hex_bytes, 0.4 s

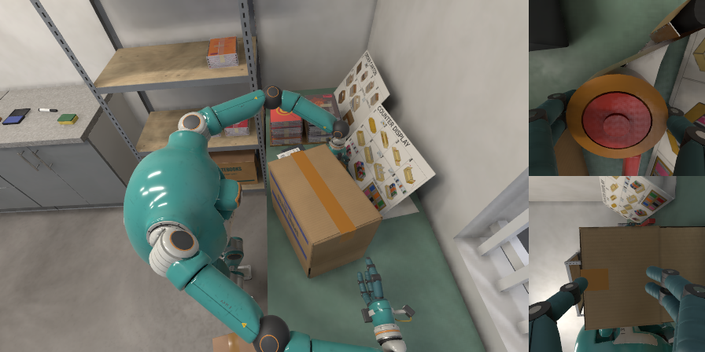R 228 791 271, -7 7 100, 4 100 -7, 74, tips 0 -46 145, 12 45 146, -12 45 146. L 235 962 797, -1 100 -3, 97 2 23, 98, tips 0 59 146, 12 -54 147, -12 -57 146. Base. Camera 1015, -7 78 63, 100 9 0

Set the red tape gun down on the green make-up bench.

80782D7DF8067FD81A67C8008008008008008008008008008018078B080080080057B800800800800800800800800800800800800
